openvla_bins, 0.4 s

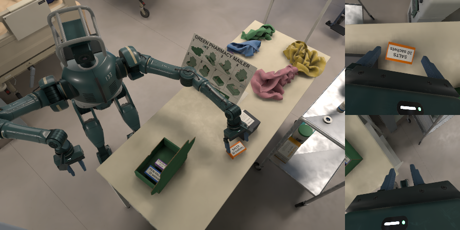R -417 246 1111, 15 74 66, -89 39 -24, 40. L 334 153 1289, 25 79 56, -84 47 -29, 110. Base. Camera 1248, 0 -53 -85

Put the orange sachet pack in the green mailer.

128 128 128 128 128 128 93 128 144 150 128 128 128 254 128 128 128
